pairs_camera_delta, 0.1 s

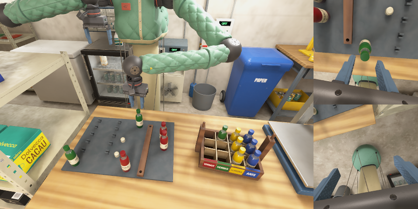R -308 -341 823, 1 78 63, -98 -10 14, 110. L -97 4 768, 0 78 62, -97 -15 20, 42. Base. Camera 643, -1 -78 -62

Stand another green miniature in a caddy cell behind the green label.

R: position x=+0 y=+0 z=+0 | L: position x=+0 y=+8 z=+6 | base forward=+0 left=+0 turn_left=+0.0
